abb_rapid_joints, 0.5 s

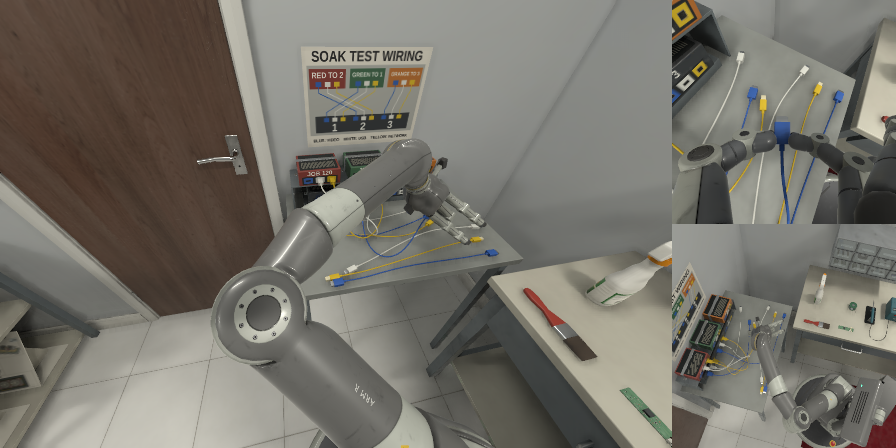R joints -85 57 -106 105 24 66 85, 633 65 127, 47 -45 -76, -61 -79 9, 14, tips 0 -21 158, 30 125 156, 0 15 160, -30 123 159. Torso joints 500. Base. Head 17 41. Camera 37 206 558, 71 20 -67, 28 -96 1
MoveAbsJ [-84.5,56.9,-106.1,104.9,23.9,66.3,84.8], vmax, fine, tool0;
g_MoveTo 13.5;
Set_thumb [0.0,-21.4,157.6];
Set_index [30.3,125.4,155.9];
Set_middle [0.0,15.4,159.7];
Set_ring [-30.3,122.6,159.0];
Set_torso [500.3];
Set_base [0.0,0.0,0.0];
Set_head [16.5,41.3];

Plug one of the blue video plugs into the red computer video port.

MoveAbsJ [-101.6,51.7,-110.2,108.5,25.5,63.0,75.7], vmax, fine, tool0;
g_MoveTo 0.0;
Set_thumb [0.0,-2.9,147.0];
Set_index [30.3,126.3,155.1];
Set_middle [0.0,-13.6,140.1];
Set_ring [-30.3,125.1,156.5];
Set_base [0.2,0.0,0.0];
